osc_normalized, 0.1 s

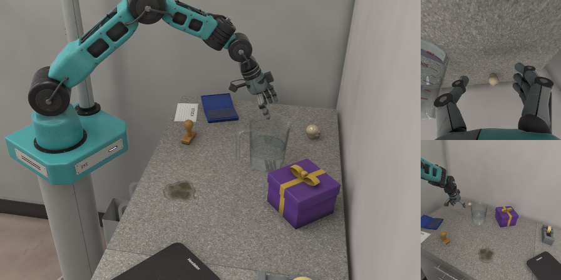R 484 476 105, 38 25 -89, -47 88 5, 75, tips 0 -46 122, 19 45 123, 0 45 124, -19 45 123. Camera 1169 -678 869, -52 65 -56, 78 63 0

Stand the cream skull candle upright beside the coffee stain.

[0.098, 0.052, -0.021, 0.012, -0.056, 0.078, -0.43, 0.000, 0.000, 0.000, 0.000, 0.000, 0.000, 0.000, 0.000, 0.000, 0.000, 0.000, 0.000]
